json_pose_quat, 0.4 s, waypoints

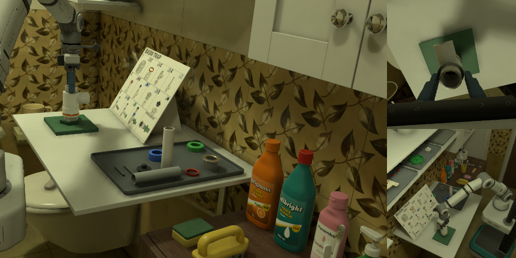R 338 562 146, 0 0 -100, -1 -100 0, 50. Base. Camera 159 -966 525, 38 87 -31, 93 -37 9
{"arm": {"position": [0.338, 0.562, 0.146], "rotation": [0.001, 1.000, -0.005, 0.001], "gripper": 0.050}, "base": [0.000, 0.000, 0.000]}

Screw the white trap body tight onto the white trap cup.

{"arm": {"position": [0.338, 0.563, 0.147], "rotation": [0.002, 0.902, 0.431, -0.002]}}
